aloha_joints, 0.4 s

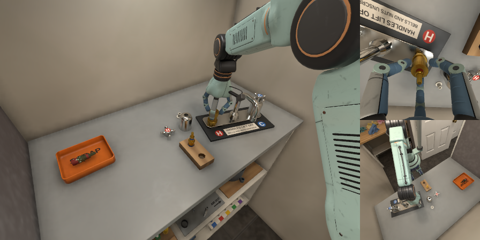R joints 25 24 85 5 61 -91, 479 -220 68, 0 0 -100, 44 90 0, 43, tips 0 -30 147, 26 15 147, -25 15 146. Torso joints 166. Base. Camera 122 237 490, 60 -48 -64, -59 -80 5
[0.432, 0.411, 1.484, 0.093, 1.067, -1.582, 0.30, 0.000, -0.030, 0.147, 0.026, 0.015, 0.147, -0.025, 0.015, 0.146, 0.166, 0.000, 0.000, 0.000]

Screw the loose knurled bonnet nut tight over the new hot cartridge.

[0.433, 0.412, 1.483, 0.095, 1.069, -2.009, 0.14, 0.000, -0.026, 0.146, 0.018, 0.011, 0.147, -0.019, 0.010, 0.147, 0.166, 0.000, 0.000, 0.000]
